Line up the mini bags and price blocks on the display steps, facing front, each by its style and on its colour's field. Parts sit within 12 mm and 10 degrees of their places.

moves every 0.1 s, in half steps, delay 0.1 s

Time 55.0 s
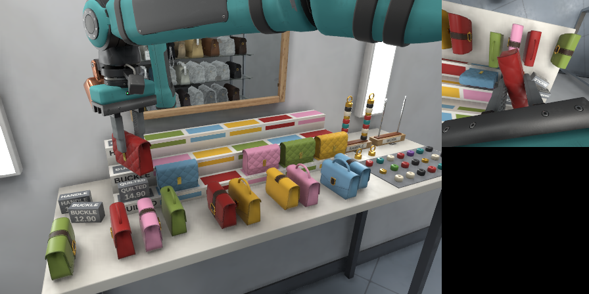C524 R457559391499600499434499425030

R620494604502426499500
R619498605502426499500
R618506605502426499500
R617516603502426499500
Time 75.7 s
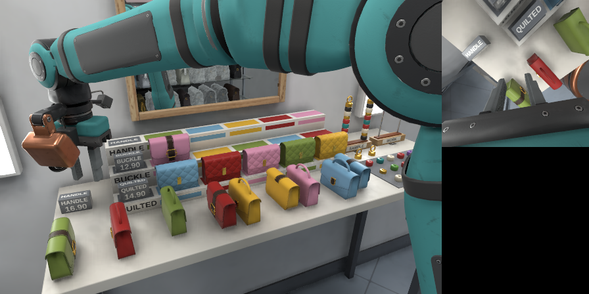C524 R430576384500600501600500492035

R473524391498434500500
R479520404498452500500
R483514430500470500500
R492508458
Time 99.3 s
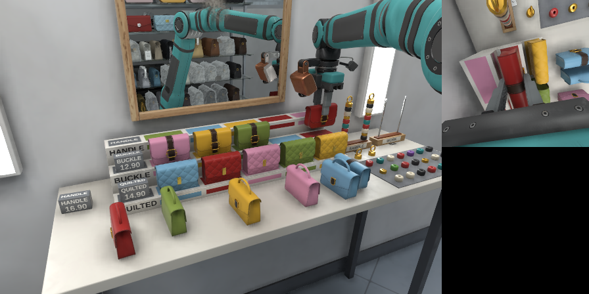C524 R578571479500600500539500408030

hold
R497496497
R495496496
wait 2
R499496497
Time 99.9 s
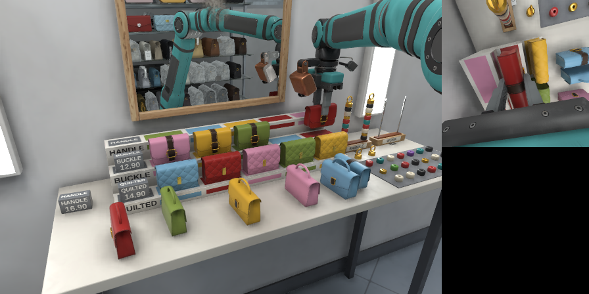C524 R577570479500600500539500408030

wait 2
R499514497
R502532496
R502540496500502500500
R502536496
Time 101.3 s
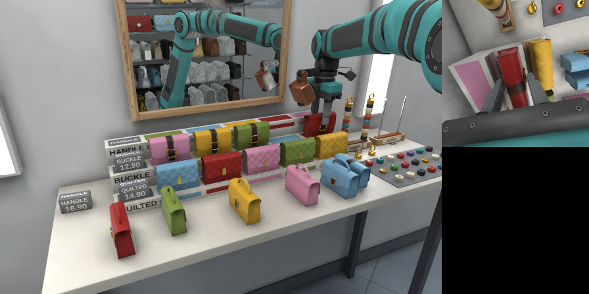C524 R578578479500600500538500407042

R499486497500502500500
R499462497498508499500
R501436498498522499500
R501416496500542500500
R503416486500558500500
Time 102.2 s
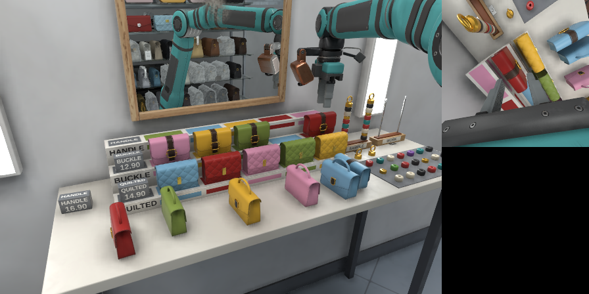C524 R579563475500600500501500400042

R520530412500576500500
R521538412500578500500
R521542414500578500500
R521544414499578498500
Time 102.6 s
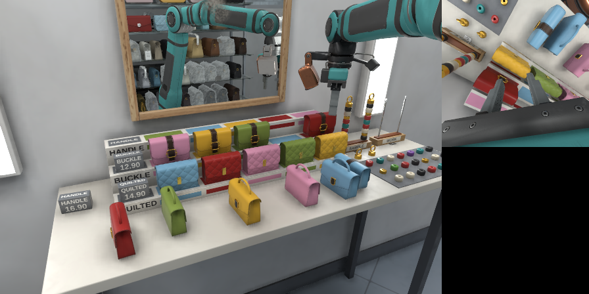C524 R582566462499600500460500408042

R520546415499578498500
R519546414500576500500
R518546413501576499500
R517544417501568498500
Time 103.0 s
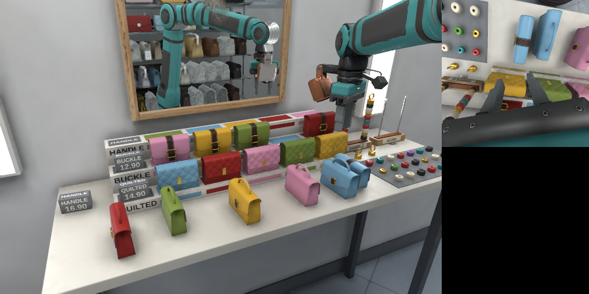C524 R585574449500600500425500434042

R517538424500554500500
R514528443500534500500
R508516464500518500500
hold
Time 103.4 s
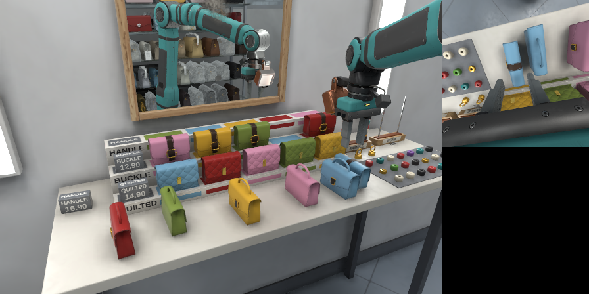C524 R588581437500600500408500462042

hold
hold
hold
R500520500500498500503
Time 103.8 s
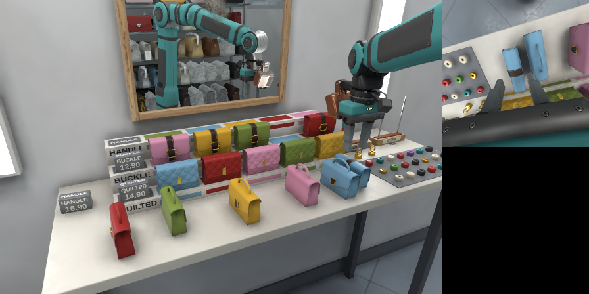C524 R589582435500600500406500465042

R500544500498496499500
R500566500
R498572499500496500500
R499564497
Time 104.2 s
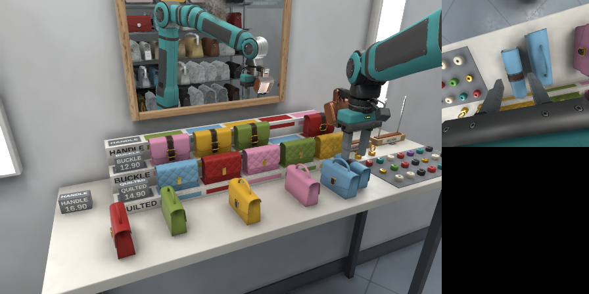C524 R589589435500600499407500463045

R499548497
R500528496
R499512497
hold
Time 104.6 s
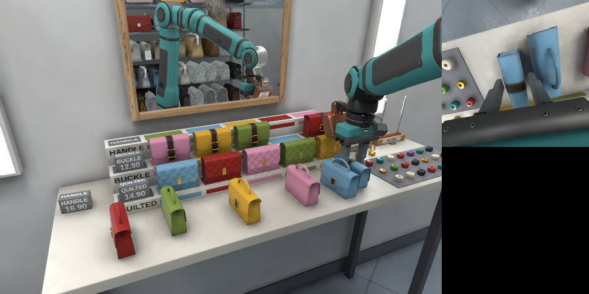C524 R589597435500600500407500462045

hold
hold
R501498498500500500460
R501498498500500500460
R499498497501500498460
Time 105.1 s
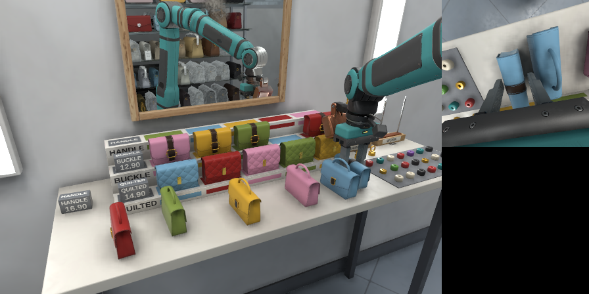C524 R589597435500600500407500462039

R499498497
R499494497
R499478497500500500500
R498454499
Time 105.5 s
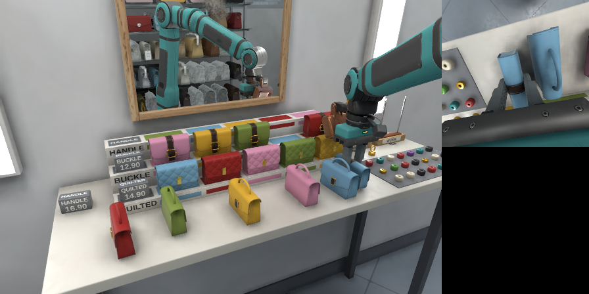C524 R589597435500600500407500462030

R496422500500502500500
R492396503500506500500
R486380507500524500500
R482376512500542500500
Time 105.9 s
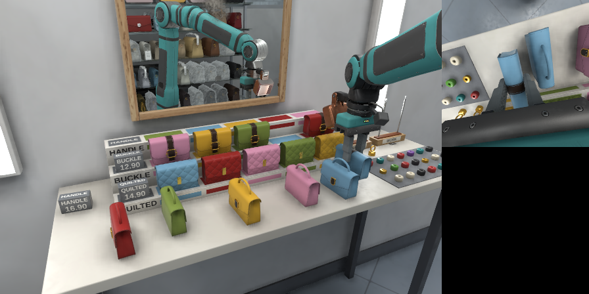C524 R588588435500600500407500463030

R474382518500558500500
R466392524500568500500
R457402532500572500500
R446414541500574500500
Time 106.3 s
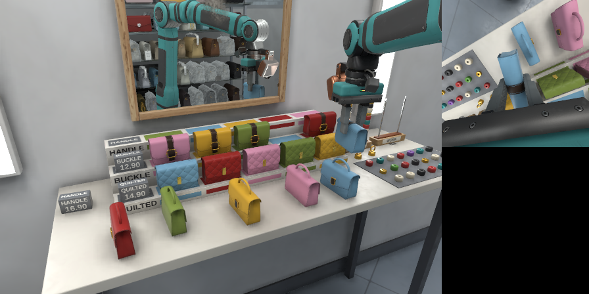C524 R585569438500600500401500490030

R436428550502574500500
R428444556502574500500
R421462562502574500500
R418476564500574500500
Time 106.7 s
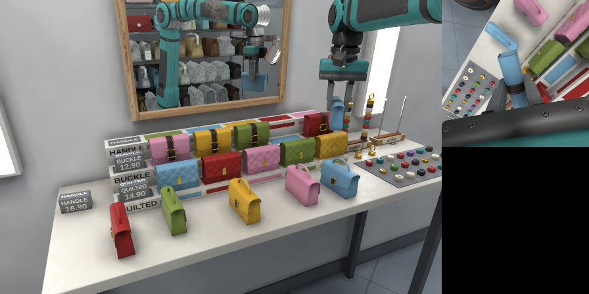C524 R575557446500600500405500531030

R415488566500574500500
R414498568500574500500
R416510565500574500500
R420524563501572501500
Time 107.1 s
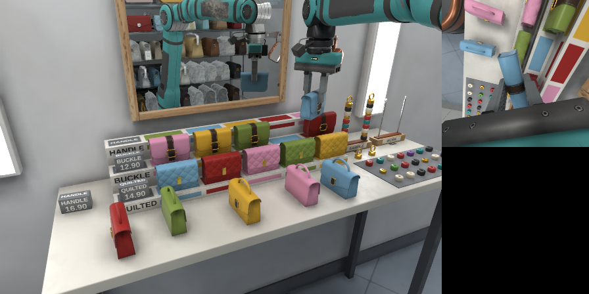C524 R562554457501600500425501566030

R434546551501564501500
R451564536502552501500
R471572520500534500500
R486566509500520500500
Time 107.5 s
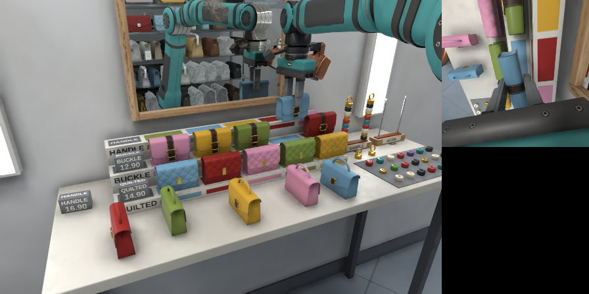C524 R551561466500600500454500589030

R495544502
hold
hold
hold
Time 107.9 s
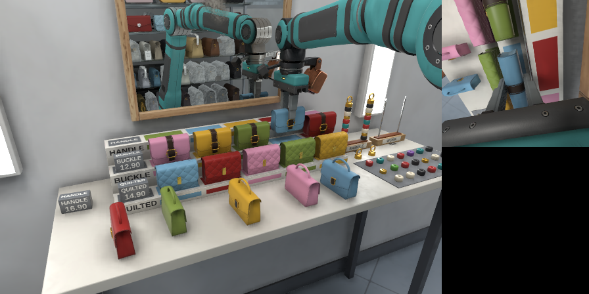C524 R550570468500600500462500593030

hold
R499518497
R499536497502498501500
R499544497
R499536497
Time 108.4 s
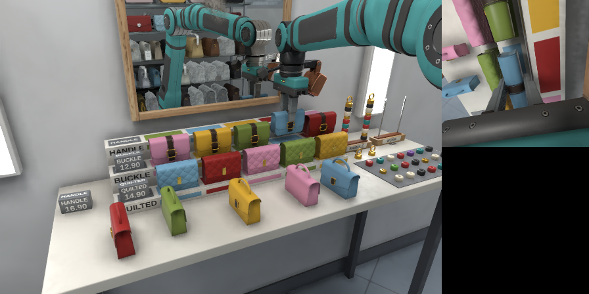C524 R549572468500600500462500592030

R499520497
hold
hold
hold
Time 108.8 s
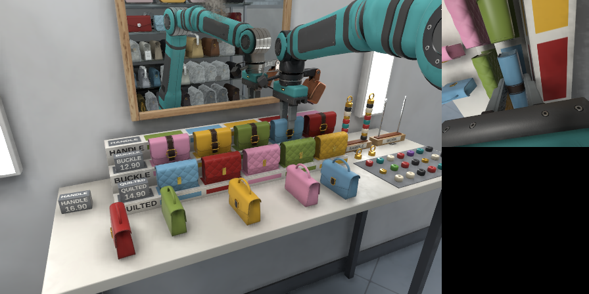C524 R549577468500600500461500592030

hold
R499500497500500500512
hold
hold
hold
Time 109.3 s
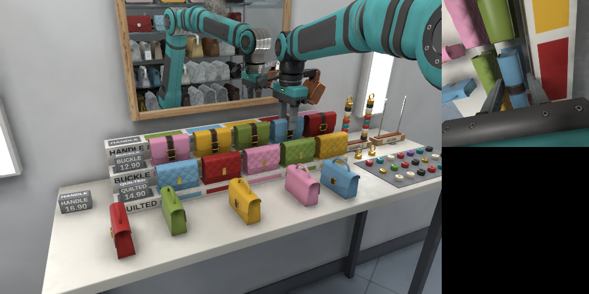C524 R549578468500600500461500592042

R501492498501502498500
R501474498501506498500
R499452497502516501500
R500428496502532501500
R503416493502550501500
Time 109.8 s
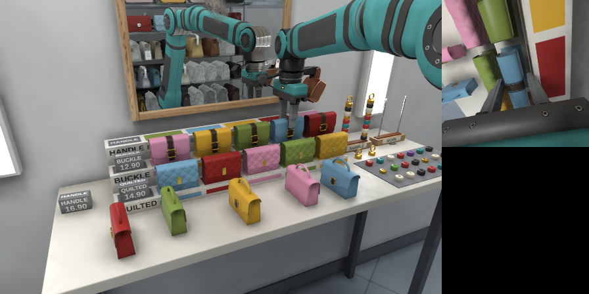C524 R549575468500600501464500593042

R514430477500560500500
R525454459500564500500
R538484437500566500500
R547506425500570500500
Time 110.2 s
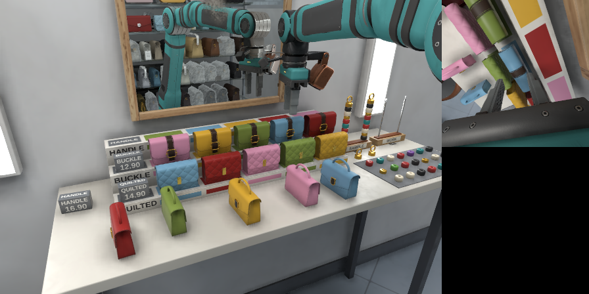C524 R551564465500600501493499600042

R552524421500574500500
R555532419500576500500
R555534418500576500500
R553534416498576501500
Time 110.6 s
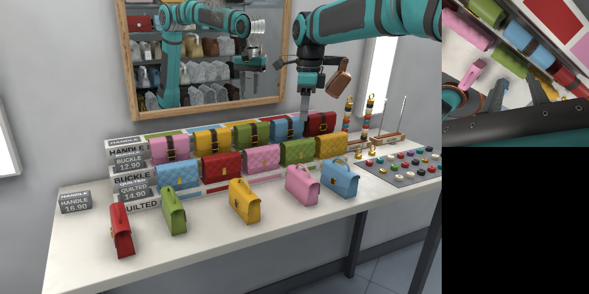C524 R559567453500600501533499594042

R554534417498578501500
R553534418498578501500
R555536417500576500500
R554534418500572500500
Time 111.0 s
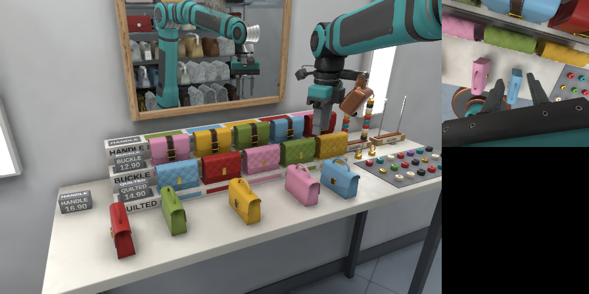C524 R568573440500600501569500572042

R549532423500558500500
R541526436500542500500
R526518457498524499500
hold
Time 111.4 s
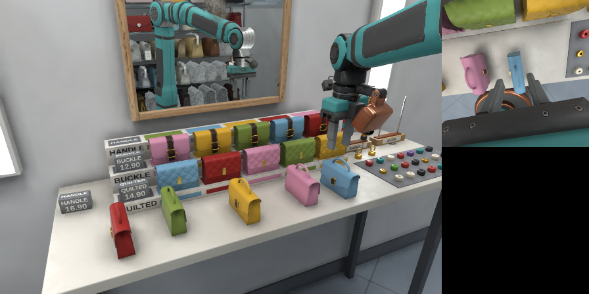C524 R576578428500600501590500544042

hold
hold
hold
R500526496500498500510
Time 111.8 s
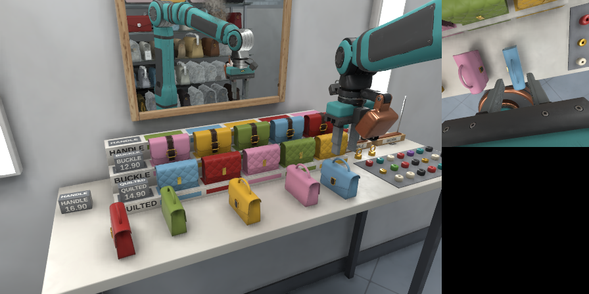C524 R578580426500600500592500539042

R500554496500496500500
R500578496500496500500
R502582496
R502570496
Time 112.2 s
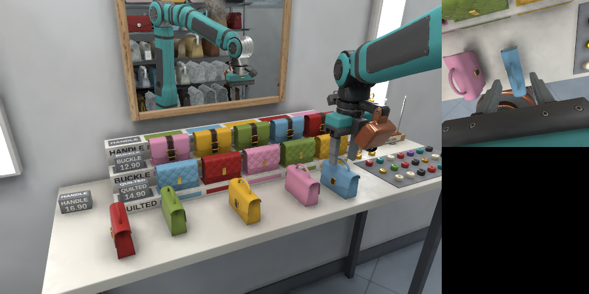C524 R578588425500600500591500541052

R500552496
R499530497
hold
hold
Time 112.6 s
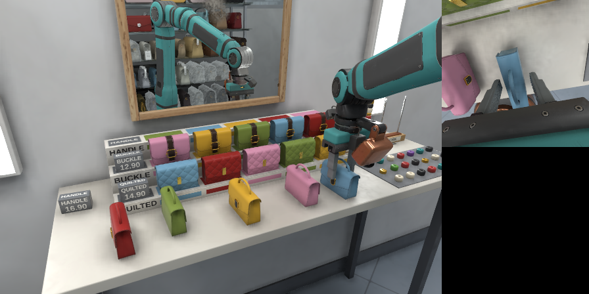C524 R578597425500600500591500541052

hold
hold
R499496497500500500460
R499496497500500500460
R501498498500500500460
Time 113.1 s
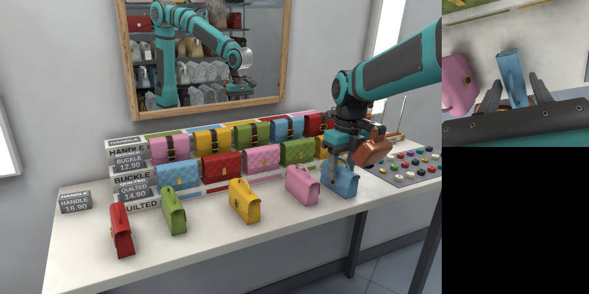C524 R578597425500600500591500541040

R501498498
R498486499
R496466498500498500500
R491438500501492498500
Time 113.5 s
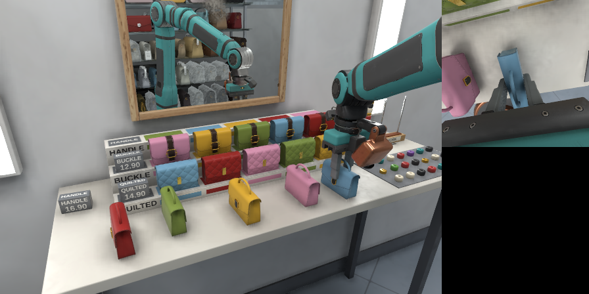C524 R578597425500600500591500541030

R480410504501484498500
R464390510504470497500
R443380516504454497500
R420382525505442496500
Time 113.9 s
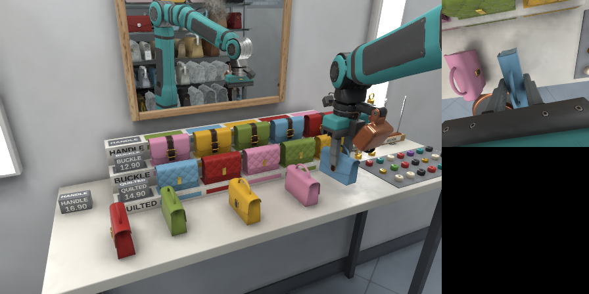C524 R575585426501600500588499548030

R402392530503434495500
R385408535504432495500
R374422539506430497500
R367434541506430497500
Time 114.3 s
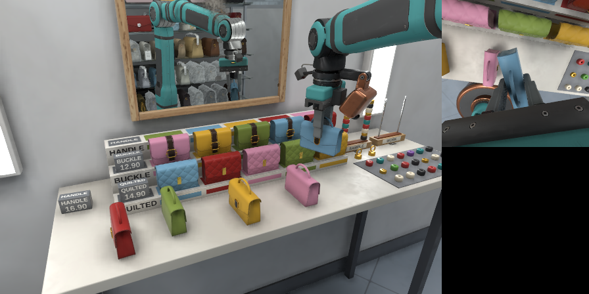C524 R561568431503600503566496575030

R362446542508430497500
R358456542508430498500
R355462543509430500500
R355466544507430502500
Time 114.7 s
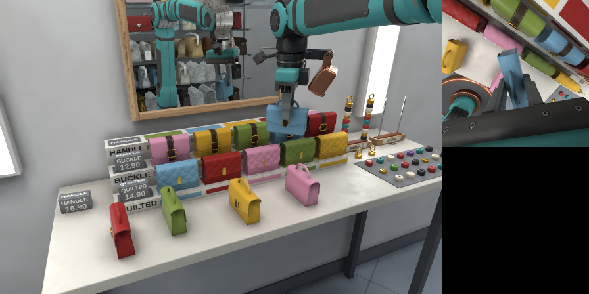C524 R540559438504600508533492594030

R353466546507430502500
R353470547508430501500
R352472546508432502500
R357482544508438502500
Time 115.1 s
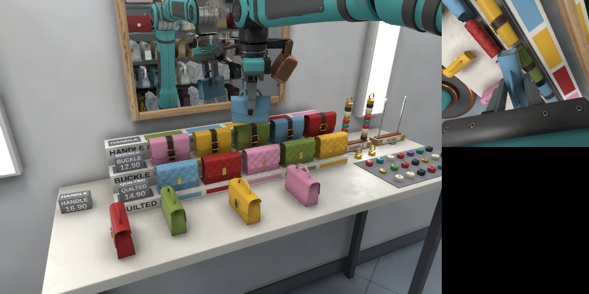C524 R516553446500599512494488599030

R366494542506450503500
R390512537503466503500
R421530529
R454532519501492503500
